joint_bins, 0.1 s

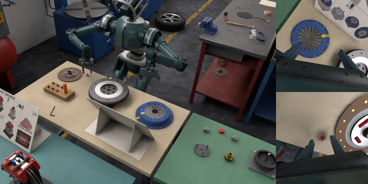R joints 65 52 -76 120 -106 93 30, 379 -195 38, 0 0 -100, 58 -81 0, 50. L joints 57 68 -32 109 -115 104 50, 475 415 217, 38 17 -91, 40 -92 0, 110. Torso joints 394. Base. Camera 1696 1010 1277, -68 -37 -63, -51 86 5

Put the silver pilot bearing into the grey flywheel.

126 127 127 126 125 126 128 116 128 128 128 128 128 128 128 255 128 128 128 128
